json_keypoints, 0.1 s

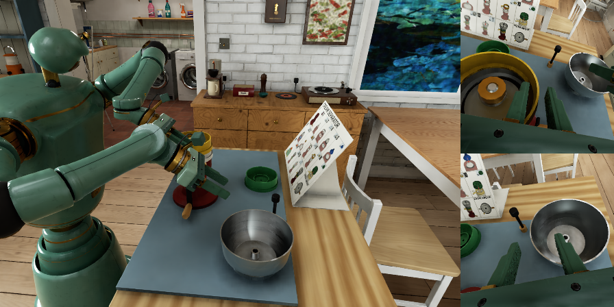R 654 -209 203, 78 14 -60, 17 -99 -1, 50. L 530 -49 238, 84 -1 -54, 1 -100 4, 24. Base. Camera 720 -783 593, -8 89 -45, 100 9 1
{"right": {"points": [559.8, -226.3, 275.7, 647.9, -174.9, 203.3, 660.0, -244.1, 203.0]}, "left": {"points": [429.7, -47.7, 303.0, 530.7, -70.8, 238.5, 530.1, -26.5, 236.9]}, "base": [0.0, 0.0, 0.000]}

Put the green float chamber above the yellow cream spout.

{"right": {"points": [559.8, -226.1, 275.8, 647.9, -174.7, 203.4, 660.0, -244.0, 203.0]}, "left": {"points": [430.6, -46.6, 317.4, 531.7, -73.6, 253.0, 530.9, -21.3, 251.1]}, "base": [0.0, 0.1, 0.000]}
